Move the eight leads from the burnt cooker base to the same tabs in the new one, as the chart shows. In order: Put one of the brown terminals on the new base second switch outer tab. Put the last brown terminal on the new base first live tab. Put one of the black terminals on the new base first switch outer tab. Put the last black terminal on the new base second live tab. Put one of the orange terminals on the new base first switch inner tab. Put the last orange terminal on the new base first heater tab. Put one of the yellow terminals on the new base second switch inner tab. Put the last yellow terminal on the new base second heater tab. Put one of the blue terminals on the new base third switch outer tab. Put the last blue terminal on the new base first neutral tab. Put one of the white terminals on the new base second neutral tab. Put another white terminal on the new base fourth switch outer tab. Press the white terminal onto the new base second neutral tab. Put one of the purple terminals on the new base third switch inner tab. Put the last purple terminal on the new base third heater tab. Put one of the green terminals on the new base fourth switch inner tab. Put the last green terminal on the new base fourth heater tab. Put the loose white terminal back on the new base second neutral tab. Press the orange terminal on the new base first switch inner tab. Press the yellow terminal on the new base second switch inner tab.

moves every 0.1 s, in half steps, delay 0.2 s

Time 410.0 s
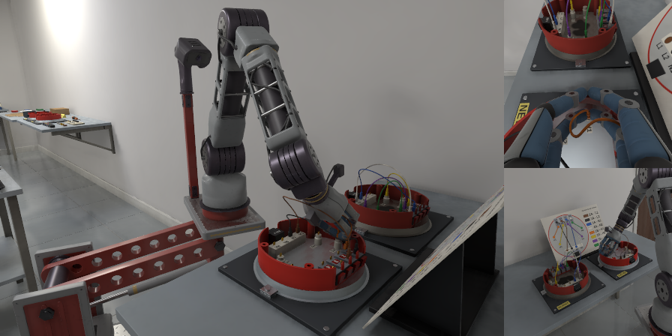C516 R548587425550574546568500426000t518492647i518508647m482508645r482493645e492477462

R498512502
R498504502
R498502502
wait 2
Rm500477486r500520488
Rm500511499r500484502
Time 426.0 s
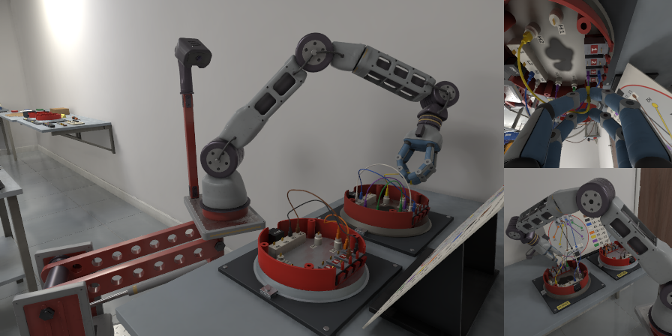C516 R604567464460584462568499427000t518494645i518508645m482508647r482493646e540484505

R496460521526500473500
R495466527526500473500
R493472532526502473500
R492482536526502473500
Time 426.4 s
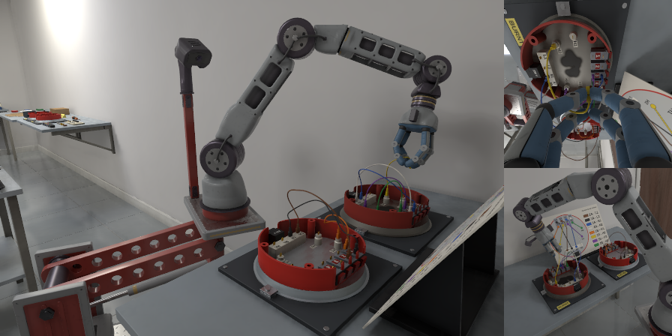C516 R603559469478595479568500427000t518494645i518508645m482508647r482493646e528475504

R493490540526500473500
R491500540526500473500
R491508540526500473500
R492516538526500473500
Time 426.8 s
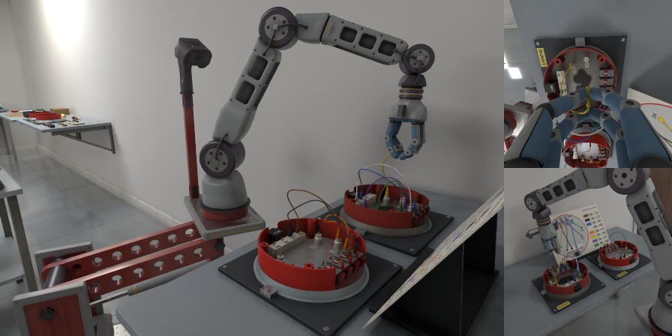C516 R602556478498600498568500426000t518494645i518508645m482508647r482493646e516469505

R494524536526500473500
R493530530526500473500
R492536522526500473500
R495542515526500473500
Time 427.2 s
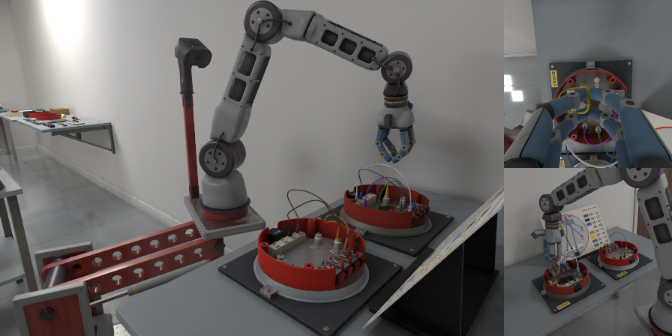C516 R601561487518597518568501426000t518494645i518508645m482508647r482493646e507465505

R496546511524500474500
R495550505520500476500
R496550501517500481500
R500546500510500488500
